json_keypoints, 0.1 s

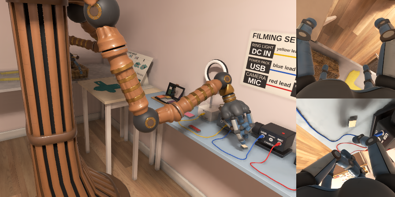R 681 -474 87, 20 -48 -86, 49 -70 51, 0, tips 0 34 117, 41 0 184, 0 -6 152, -38 0 183. L 72 831 107, 0 0 -100, 0 -100 0, 195, tips 0 110 179, 110 0 179, 0 -110 179, -110 0 179. Camera -146 -1084 599, 43 83 -35, 90 -44 5
{"right": {"points": [657.1, -416.3, 189.6, 676.4, -466.5, 81.9, 686.3, -480.6, 92.1], "thumb": [0.0, 33.7, 116.6], "index": [40.9, 0.2, 183.6], "middle": [0.1, -6.3, 152.0], "ring": [-38.2, -0.3, 183.4]}, "left": {"points": [71.9, 830.8, 226.7, 71.6, 723.0, 106.7, 71.6, 938.4, 106.6], "thumb": [0.0, 109.8, 178.8], "index": [109.8, 0.0, 178.8], "middle": [0.0, -109.8, 178.8], "ring": [-109.8, 0.0, 178.8]}}

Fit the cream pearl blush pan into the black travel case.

{"right": {"points": [661.7, -419.5, 192.1, 687.5, -461.7, 82.3, 699.8, -474.8, 92.1], "thumb": [0.0, 34.2, 121.1], "index": [30.0, 0.2, 181.7], "middle": [0.0, -14.6, 145.1], "ring": [-27.3, -0.3, 181.4]}, "left": {"points": [71.8, 830.8, 226.7, 71.6, 723.1, 106.7, 71.6, 938.5, 106.6]}}
